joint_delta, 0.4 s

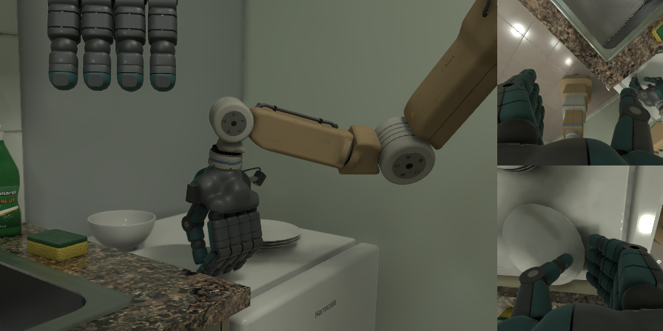R joints 16 31 90 23 -98 -126, 508 -451 897, 11 -14 -98, -62 76 -18, 27, tips 0 -28 180, 43 25 184, 14 25 184, -14 25 184, -43 25 184. L joints 87 -8 39 16 -117 123, 630 -74 1227, -1 0 -100, 0 -100 0, 156, tips 0 97 180, 43 -93 183, 14 -93 183, -14 -93 183, -43 -93 183. Torso joints 645. Camera 577 499 1203, -14 -98 -14, -99 14 2

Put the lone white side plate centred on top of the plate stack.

R497494488493514495501t500500500i500500500m500500500r500500500l500500500
